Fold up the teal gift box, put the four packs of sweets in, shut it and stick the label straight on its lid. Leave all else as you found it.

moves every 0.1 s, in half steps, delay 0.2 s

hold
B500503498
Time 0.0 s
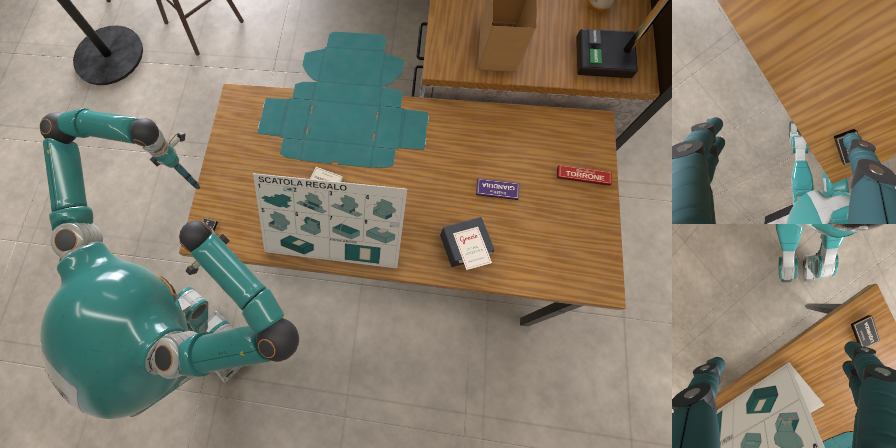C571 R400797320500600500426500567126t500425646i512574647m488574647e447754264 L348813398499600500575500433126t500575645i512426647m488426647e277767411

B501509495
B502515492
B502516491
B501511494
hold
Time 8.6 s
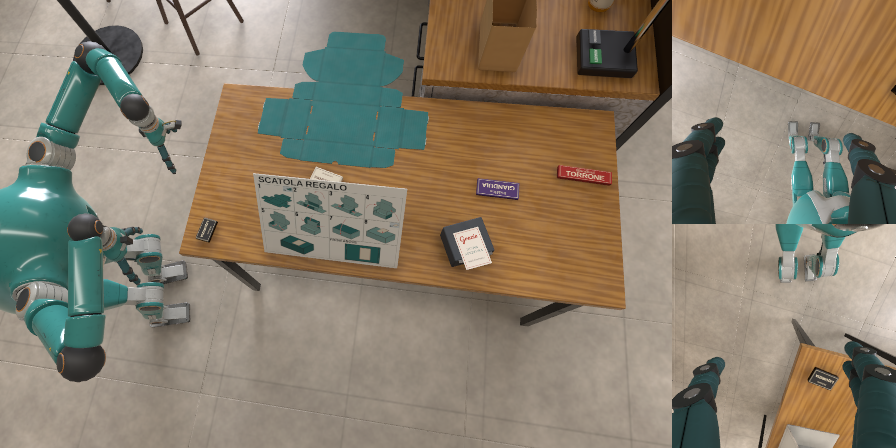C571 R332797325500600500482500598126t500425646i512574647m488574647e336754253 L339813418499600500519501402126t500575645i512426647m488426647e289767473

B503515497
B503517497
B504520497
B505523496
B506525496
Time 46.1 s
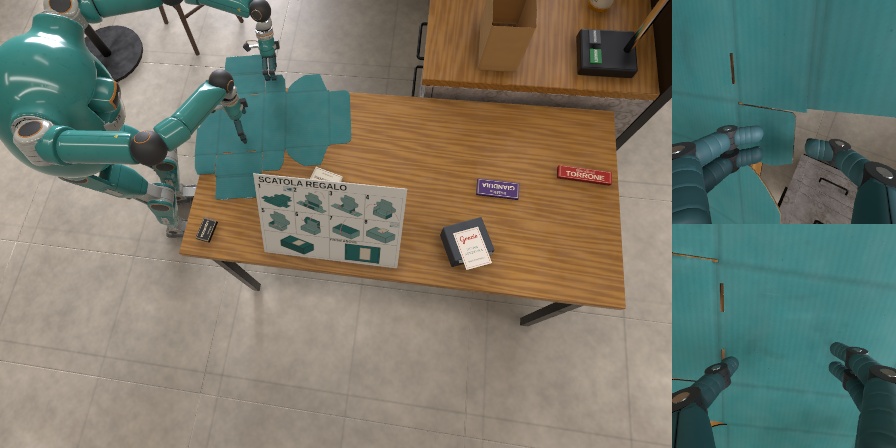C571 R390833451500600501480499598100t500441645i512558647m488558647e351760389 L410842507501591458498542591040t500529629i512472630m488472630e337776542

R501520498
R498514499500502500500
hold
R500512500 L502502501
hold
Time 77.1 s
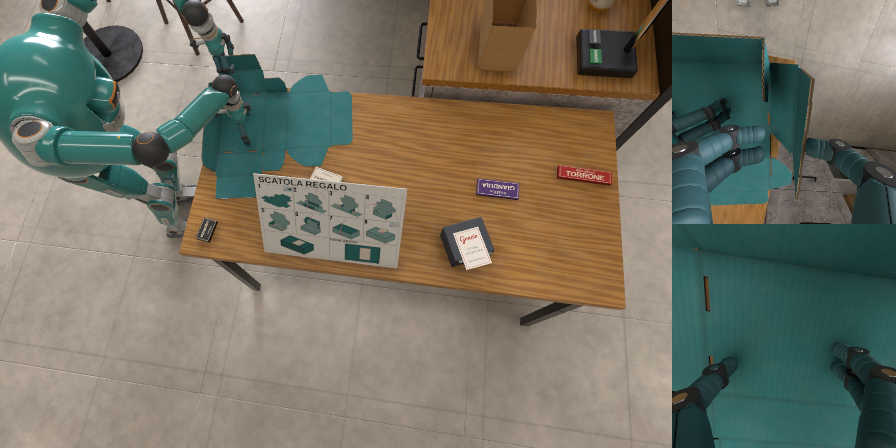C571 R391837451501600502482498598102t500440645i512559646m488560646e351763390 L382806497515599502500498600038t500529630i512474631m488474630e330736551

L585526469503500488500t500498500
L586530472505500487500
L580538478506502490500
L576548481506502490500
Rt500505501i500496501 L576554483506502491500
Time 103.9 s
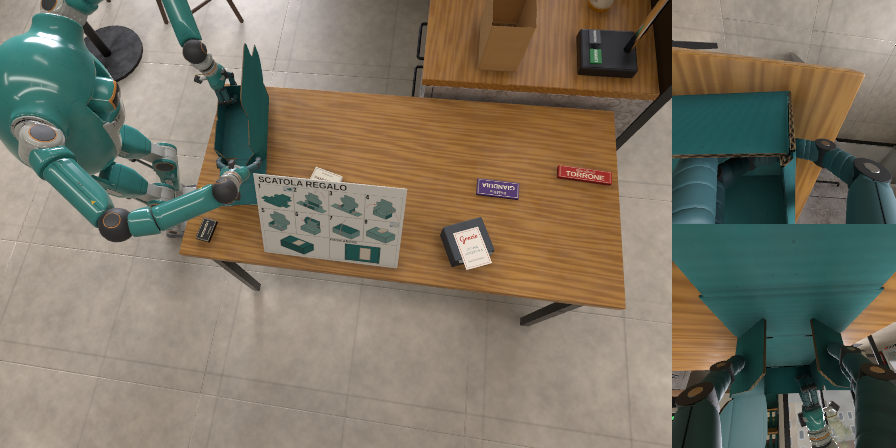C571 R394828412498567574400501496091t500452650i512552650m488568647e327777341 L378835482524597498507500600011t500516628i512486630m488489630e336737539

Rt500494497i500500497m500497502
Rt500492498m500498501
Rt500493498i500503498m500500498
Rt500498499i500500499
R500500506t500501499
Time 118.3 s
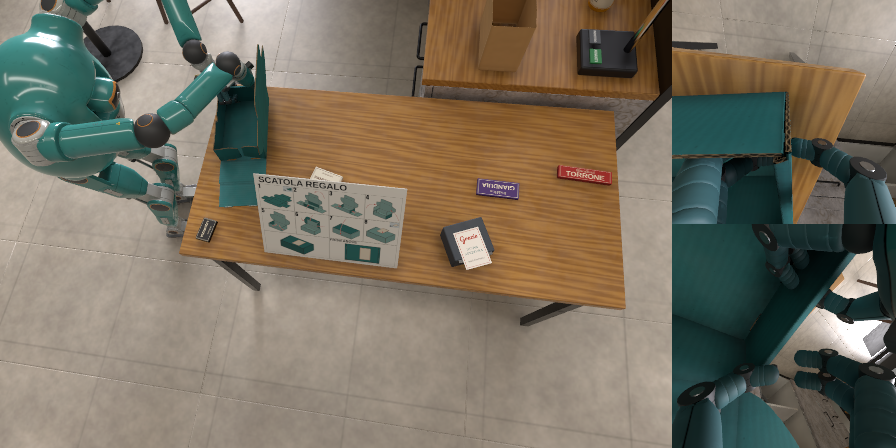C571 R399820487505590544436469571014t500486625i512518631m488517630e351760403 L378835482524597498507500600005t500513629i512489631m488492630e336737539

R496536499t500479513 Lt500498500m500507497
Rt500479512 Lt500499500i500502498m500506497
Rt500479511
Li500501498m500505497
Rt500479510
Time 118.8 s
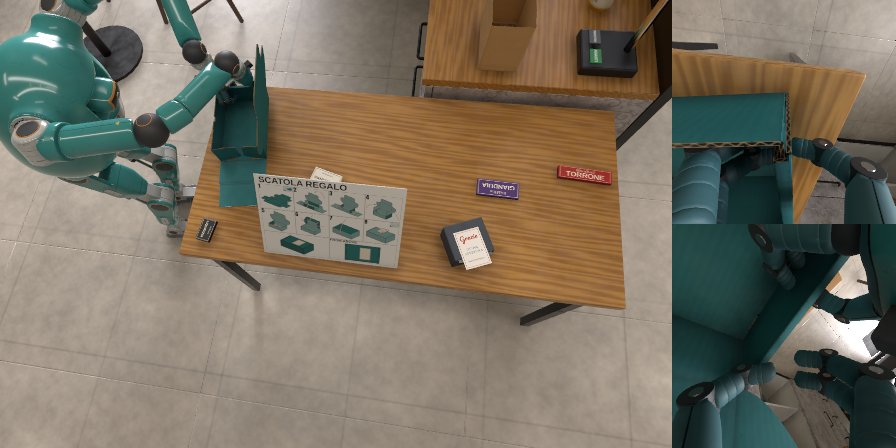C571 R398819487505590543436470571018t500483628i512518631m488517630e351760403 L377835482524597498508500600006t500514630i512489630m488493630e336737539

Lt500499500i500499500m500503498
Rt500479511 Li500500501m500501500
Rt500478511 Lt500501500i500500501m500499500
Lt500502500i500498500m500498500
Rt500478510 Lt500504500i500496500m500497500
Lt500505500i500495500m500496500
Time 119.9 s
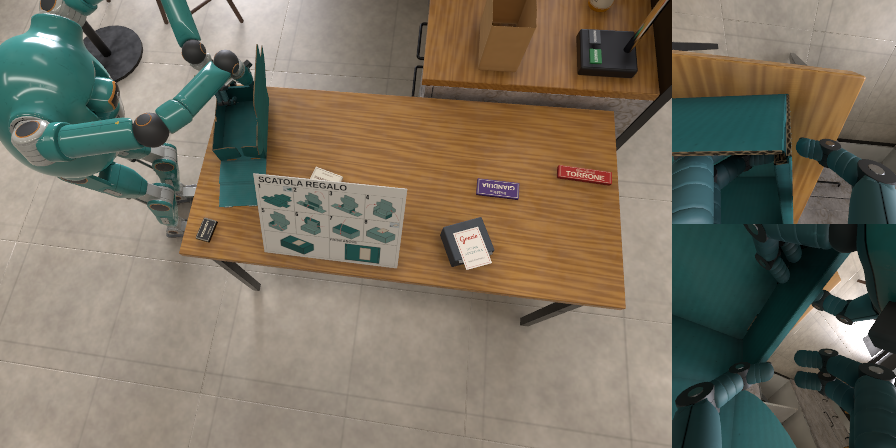C571 R398819487505590543436470571019t500481629i512518631m488517630e351759403 L377835482524597498507500600021t500521630i512481630m488483631e336737539

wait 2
Rt500478509
L506500500
L504484501
Rt500479509 L503466503500498500500
L503450503
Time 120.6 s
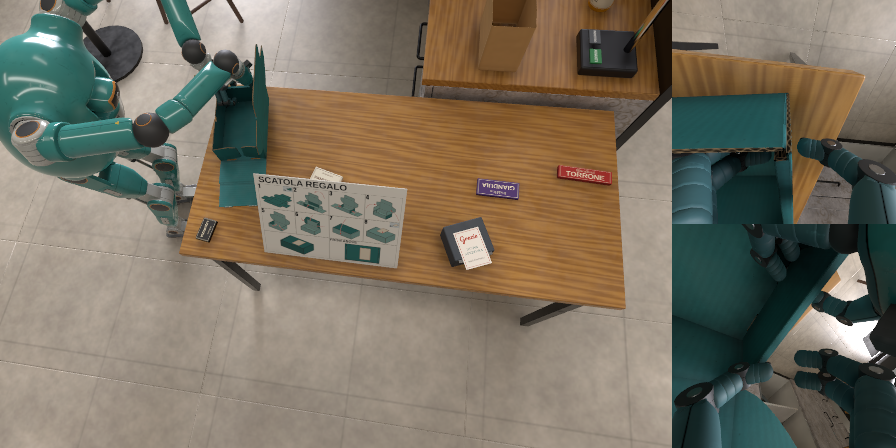C571 R398819487505590543436470571020t500481629i512518631m488517630e351759403 L377834482524597498507500600024t500522630i512480630m488480631e336737539

L503442503
L503450514499500502500
L505470526
Rt500480509 L506496522
L506518511
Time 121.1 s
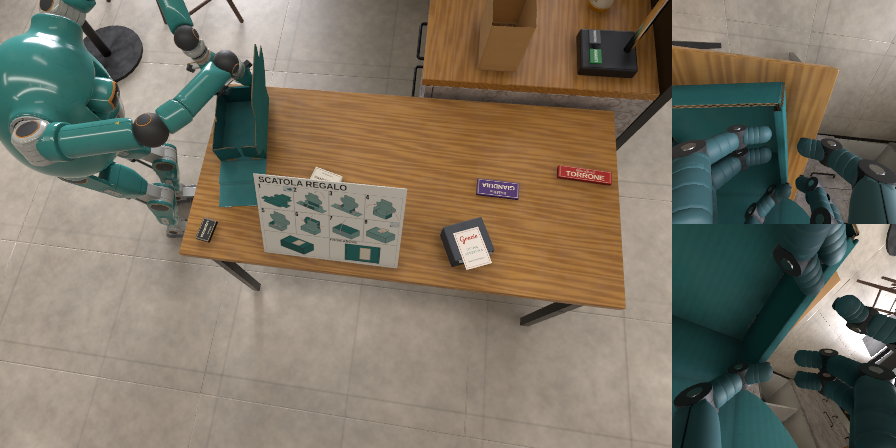C571 R398819487505590543436470571020t500480629i512518631m488517630e351760403 L377820485524597498507501600024t500522630i512480630m488480631e331730544

L505528504e504504495
Rt500480509 L506526500e506504491
Rt500481509 L505526504i500499502
L504528506i500498504
Rt500481509 L504526506i500497506
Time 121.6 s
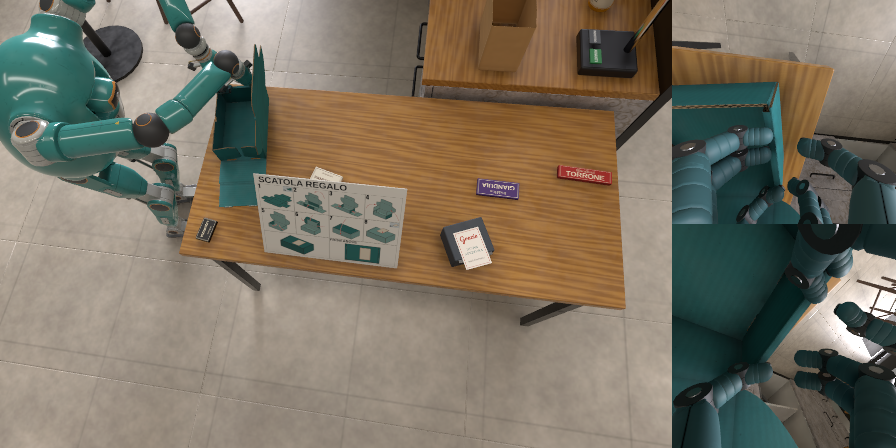C571 R398819487505590544436469571020t500481628i512518631m488517630e351760403 L377823486524597497507502600023t500522630i512482627m488480631e331730544

Rt500481509 Li500496507
L503524508i500495508m500499500
Rt500481509 Li500494509
Li500493510
Rt500481509 Li500492511
R502534494 L503520510i500490512
R502516494 L503506510i500489512
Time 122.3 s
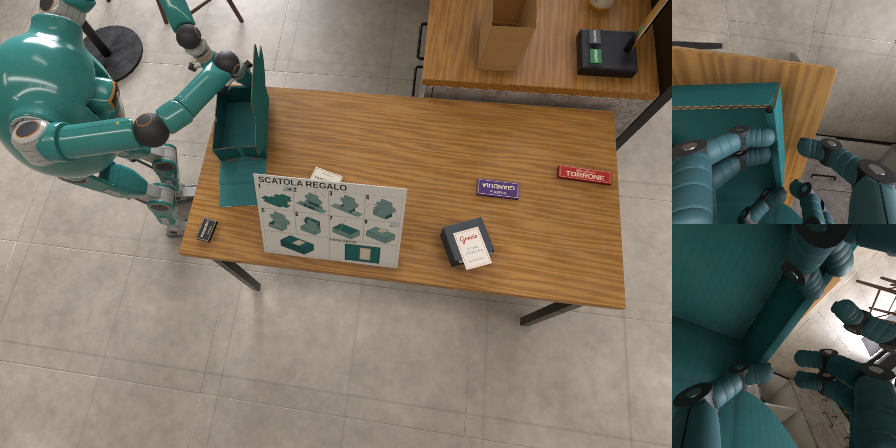C571 R398819487505590544436469570020t500481628i512518631m488517630e351760403 L377823485524597496507502600023t500522630i512484625m488480631e331731544

R502490494 L503490508i500488512
R505464493t500484508 L504476506i500489510
R504446489501502503500 L504464501
R495452453498510506500t500506498 L501472498i500500499
R489478414493518508500t500514495 Li500506494
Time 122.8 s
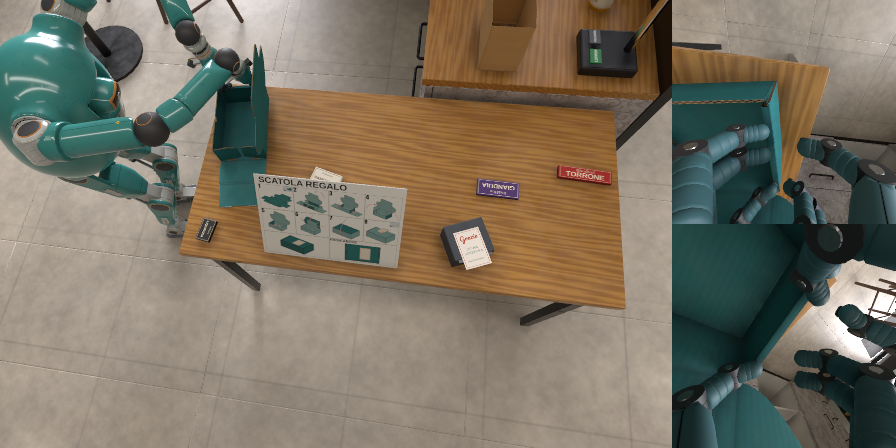C571 R398816486503590543437469571034t500466636i512518631m488517630e351758402 L377820487523597497506501600027t500522630i512475637m488480631e330729545

R491496393490524509500t500515494 Li500507493
R491496391490524509500 L505504493i500505495
R489496392490524509500 L518502466499498508500
R489496392490524509500 L531500433498494516500
R491496391490524509500 L537500416499494519500
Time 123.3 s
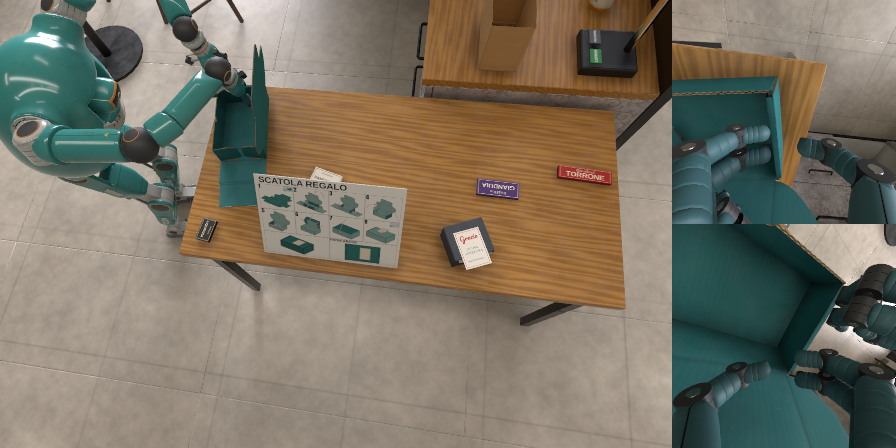C571 R397808465505593537451470582021t500479631i512518631m488517630e349750384 L378816486524597498506501600025t500522630i512479632m488480631e329727545

R491498391490522509500 L539506417499496519500
R491502393487522510500e472482441 L539528427500496515500
R492506396487522510500e471484448 L537550439503498510500
R494508395488522508500 L526572461503498503500
R497510393490520509500 L514586482502498501500
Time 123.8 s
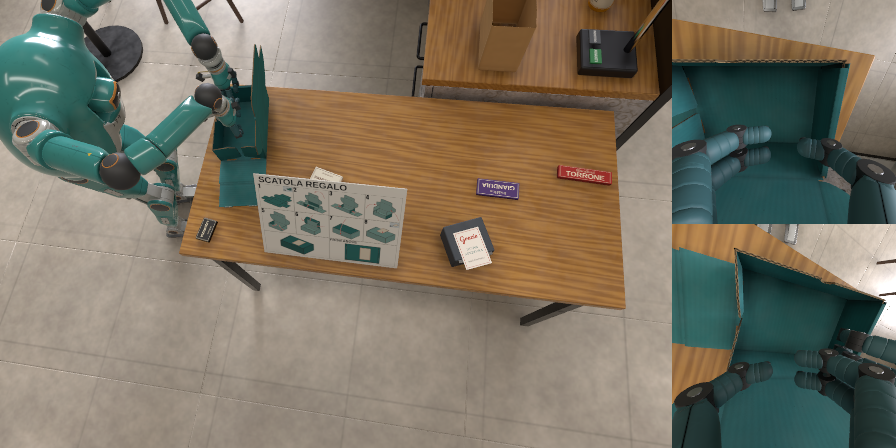C571 R394807435505596527473475593020t500480630i512518631m488517630e342744364 L387817466509600498502502600025t500522630i512480631m488480631e339736524

R495512393487520510500 L506586496
R496516395487518510500 L502574501
R497526398487514506500 L500558500
R498538400488510504500 L500544500
R499550405486504503500 L500534500
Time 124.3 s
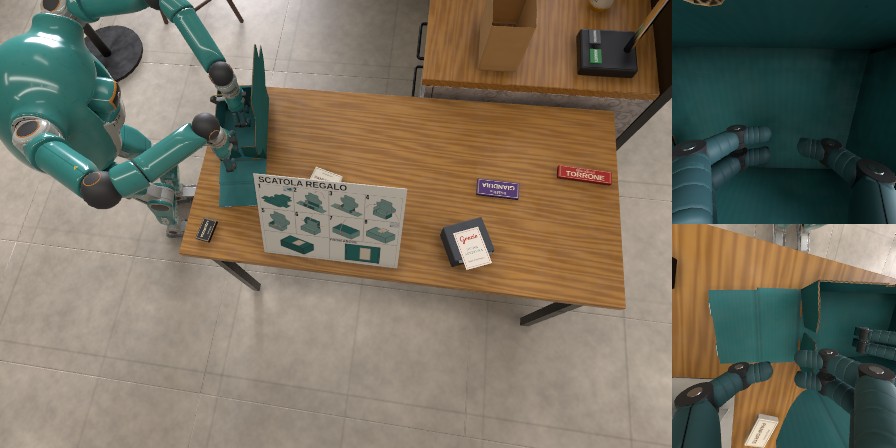C571 R393809406501599516493484598020t500480630i512518631m488517630e334743350 L391837461506600499501500600025t500522630i512480631m488480631e343751514

R501554415487502501500 L500530500
R501538449491500501500 L499526502
Lt500500501i500500501m500501499
Lt500498500i500502501m500503499
Lt500495499i500503500m500504499
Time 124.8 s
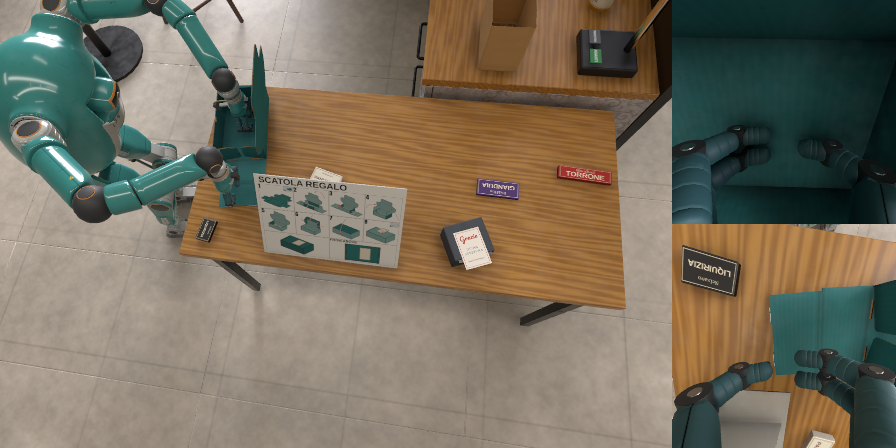C571 R392820383500600505498495600020t500480630i512518631m488517630e330747344 L391843460507600499501501600024t500522628i512481629m488480630e343755513

Li500504500m500504499
Li500503501
R504500501 Li500502502
R506500500 Lt500500502m500500501
Lt500501502i500500503m500498501
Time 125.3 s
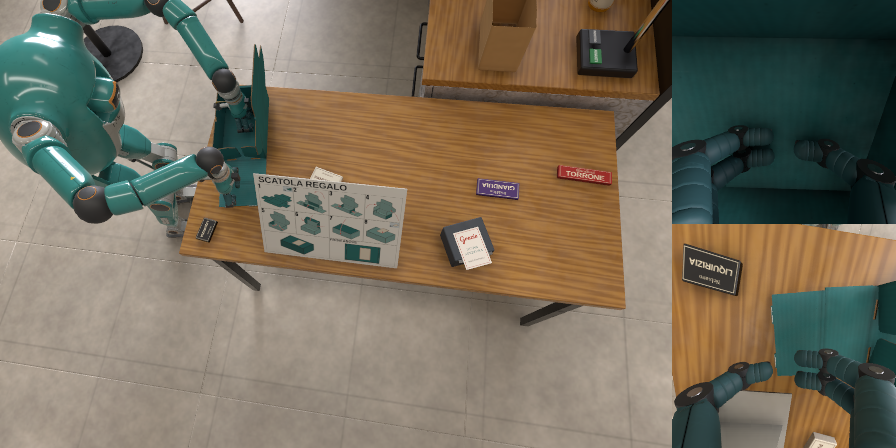C571 R393820382500600505498495600020t500480630i512518631m488517630e330747344 L391844460507600499501501600017t500518626i512482627m488484628e343755512

Lt500502503m500498502
Li500499503m500497502
hold
R502512501t500491500i500509500m500510501 Lt500503503
R500530500t500490500i500510500e502506501
R498548499t500492500e504512501 Li500498503m500497502
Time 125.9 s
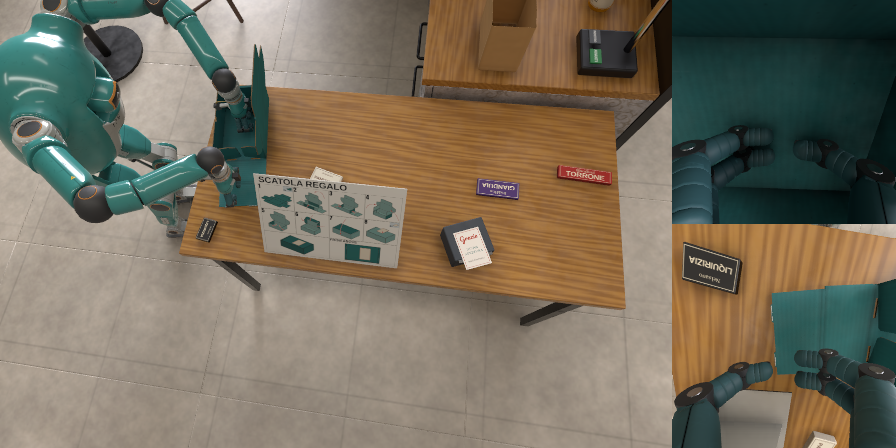C571 R393821383500600505498495600024t500479630i512520631m488519630e330747344 L391844460507600499501501600017t500517626i512482627m488484628e343755512

R498562499500498500500m500504500e506520502
R498568499 Lm500496502
R498564499
R497550501
R501534503
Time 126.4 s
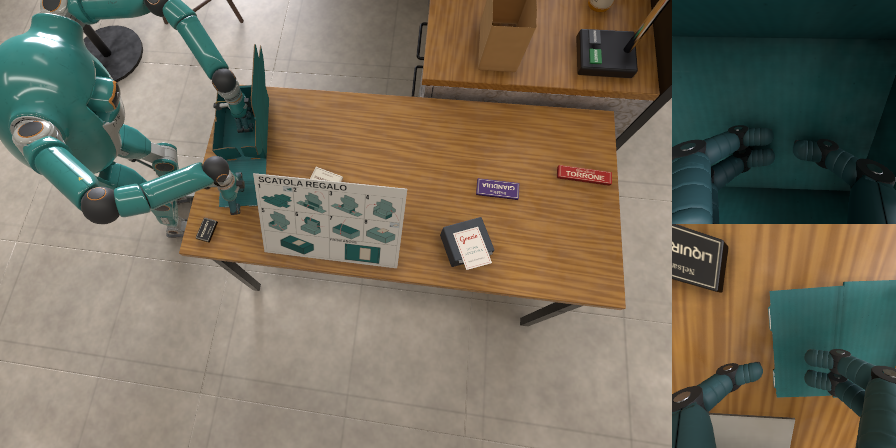C571 R392835382500600505497495600040t500471630i512528631m488528631e332751345 L391844460507600499501501600017t500517626i512482627m488484628e343755512

R503522503
R501516503 Lt500504503
R501512503
hold
hold
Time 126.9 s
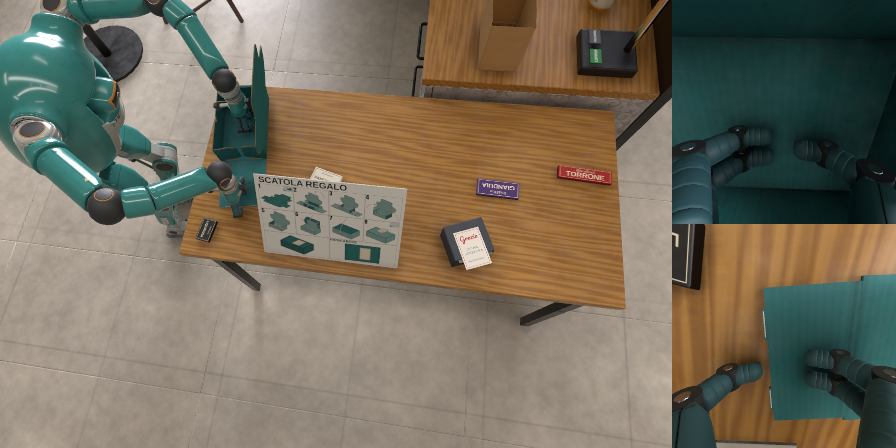C571 R392842383500600505497495600040t500470630i512527630m488527630e333755346 L391844460507600498501501600017t500517626i512482627m488483628e343755512

Ri500501501 Li500498504
Rt500501499m500502501
Ri500502501
Rm500502502
R501506503m500503502
R502500507t500500501i500502502
R501498513m500503503
R501500520
R500502515i500502501
R501502509i500500499
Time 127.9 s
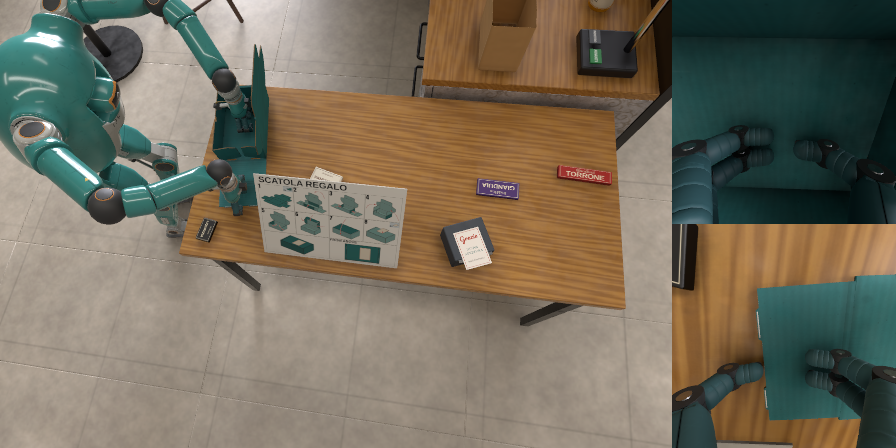C571 R392841385500600505497495600040t500471630i512528631m488528631e333755346 L391844460507600498501502600018t500517626i512483627m488483628e343755512

R500500504506500500500t500502499i500499499
R501496503517500500500
R501490503527500502500t500501499i500498499m500497498
R501484503534500501500t500504499i500495499m500493497
R501482503538500502500t500508498i500493498m500491497
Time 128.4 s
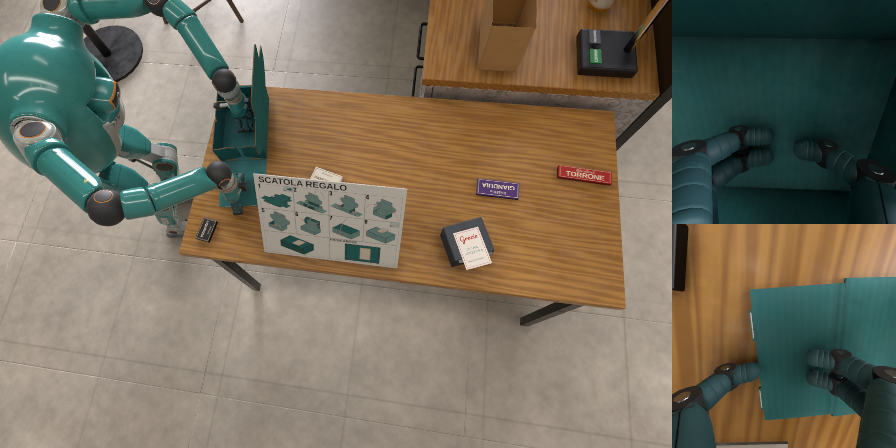C571 R392841386500599513497487599044t500468630i512528631m488529632e332756345 L391844460507600498501501600018t500518626i512483627m488483628e343755512

R501480503540500503500m500494498
R501476509536500501500t500508496m500496499
R503472514528500500500t500503499i500506502m500506502
R502468522519498501500t500503499m500507502
R500464526513498501500t500503500
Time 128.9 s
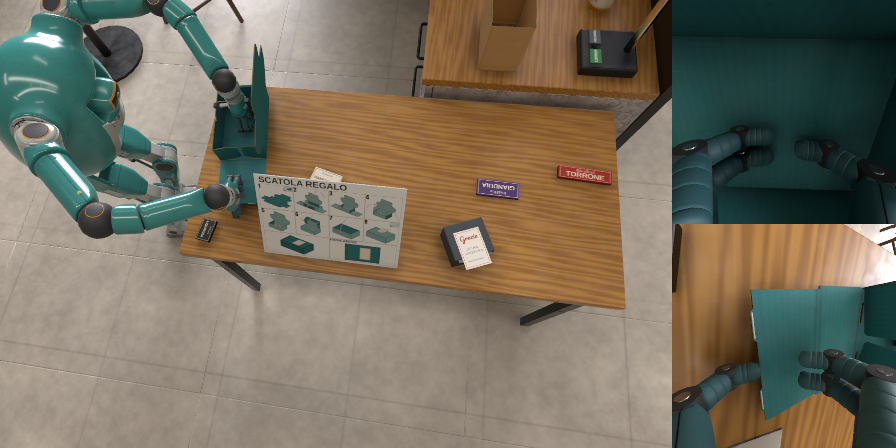C571 R392835385499590543498457590035t500469629i512522629m488521629e326759338 L391844460507600499501501600018t500518626i512484627m488483628e343755513

R501462530
R501462537t500506500
R501468546500498500500t500506500
R502478555494498500500t500506500
R500496560489500500500t500504501
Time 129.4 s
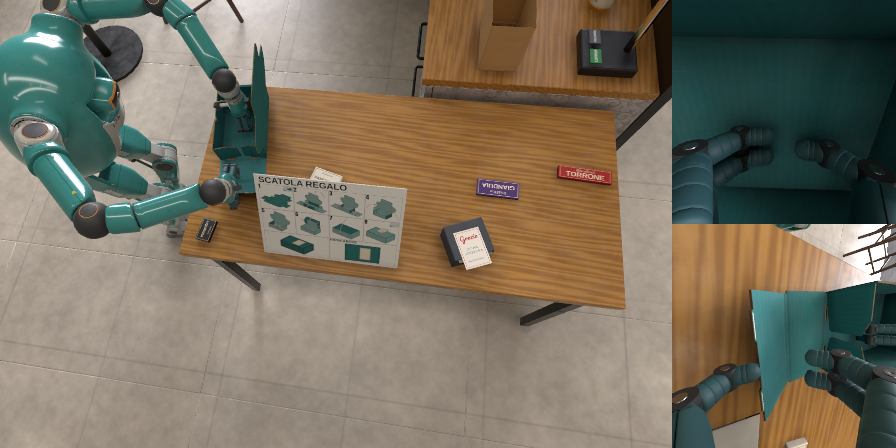C571 R392823392499588548497452588040t500471628i512528631m488527631e325756337 L391844460507600499501501600018t500519626i512484627m488483628e343755513

R500514560491500501500
R501530548493498502500t500498504e525502525
R501542530495498502500t500494506e520506521
R502528516497500501500t500495504
Rt500496502
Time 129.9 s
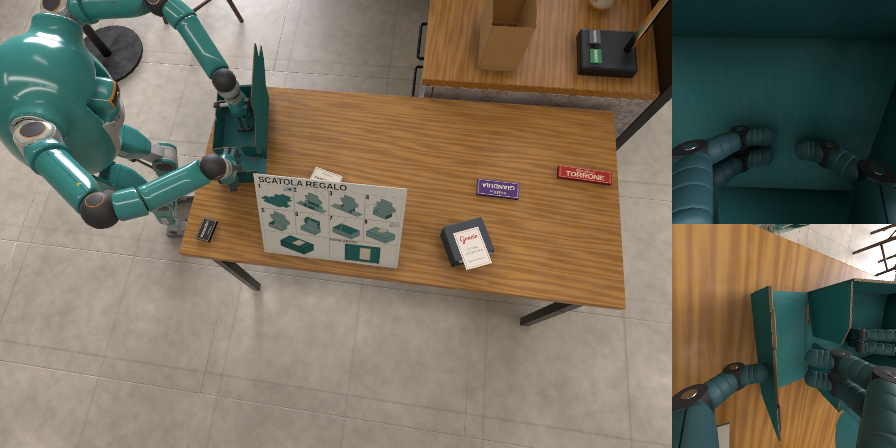C571 R391826404499591541497459591036t500475629i512528631m488528631e330754342 L391844460507600499501501600018t500518626i512484627m488483628e343755513

hold
hold
hold
Rt500500499
Rt500496500i500496500m500496500
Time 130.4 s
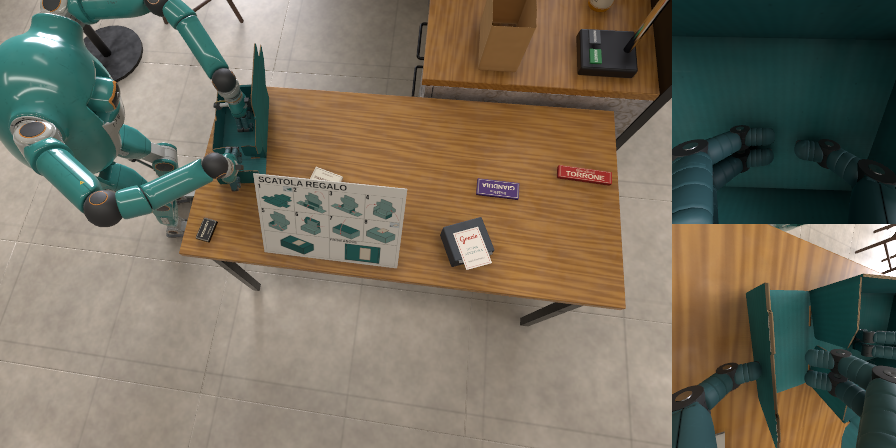C571 R391827405499591540497460591041t500469631i512528631m488528631e331755344 L391844460507600499501501600018t500518626i512484627m488483629e343755513

R503506499498500499500i500495500m500495500
R501508496496500499500t500498500i500495500m500495500
R500508494494500498500i500495500m500495500
R501508492493502497500i500495500m500495500
R502508490493502497500i500495500m500495500
